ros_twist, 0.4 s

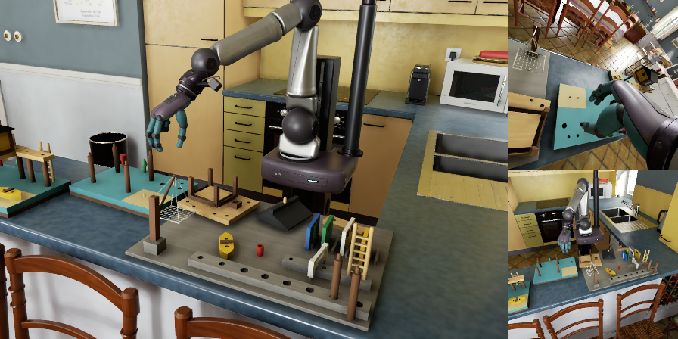R 466 -228 157, 1 -3 -100, 87 -50 2, 43, tips 14 18 125, 23 76 125, 6 76 125, -10 40 66, -21 39 60. Base. Camera 1315 393 496, -85 -37 -36, -41 91 3

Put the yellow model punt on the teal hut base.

twist: {linear: {x: 0.128, y: 0.246, z: -0.036}, angular: {x: 0.03, y: 0.01, z: -0.45}}
gripper: {position: 0.043}
thumb: {thumb_x: 0.000, thumb_y: 0.000, thumb_z: 0.000}
index: {index_x: 0.000, index_y: 0.000, index_z: 0.000}
middle: {middle_x: 0.000, middle_y: 0.000, middle_z: 0.000}
ring: {ring_x: 0.000, ring_y: 0.000, ring_z: 0.000}
little: {little_x: 0.000, little_y: 0.000, little_z: 0.000}
cmd_vel: {linear: {x: 0.000, y: 0.000}, angular: {z: 0.000}}
